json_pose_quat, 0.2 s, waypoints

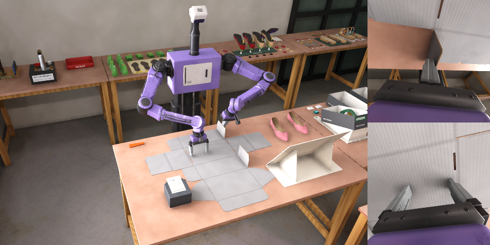R 467 -96 17, 17 1 -98, 6 -100 0, 94. L 309 137 79, -32 -17 -93, 5 -99 16, 0. Base. Camera 1868 -647 1255, -79 25 -56, 30 96 1
{"right": {"position": [0.467, -0.096, 0.017], "rotation": [0.002, -0.996, -0.030, -0.087], "gripper": 0.094}, "left": {"position": [0.309, 0.137, 0.079], "rotation": [0.083, 0.983, 0.013, -0.164], "gripper": 0.000}, "base": [0.000, 0.000, 0.000]}

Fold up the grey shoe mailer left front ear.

{"right": {"position": [0.467, -0.097, 0.004], "rotation": [0.001, -0.996, -0.030, -0.085]}, "left": {"position": [0.314, 0.096, 0.064], "rotation": [0.007, 0.986, 0.026, -0.163]}}
